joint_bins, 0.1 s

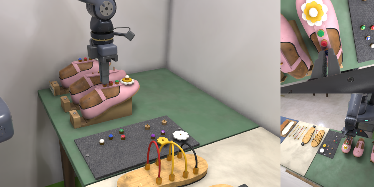R joints 15 35 99 0 45 1, 454 -104 140, 1 -1 -100, -27 -96 0, 6. Torso joints 548. Camera -64 -781 508, 64 63 -44, 71 -70 2

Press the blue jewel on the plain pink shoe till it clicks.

128 128 128 128 128 128 46 128
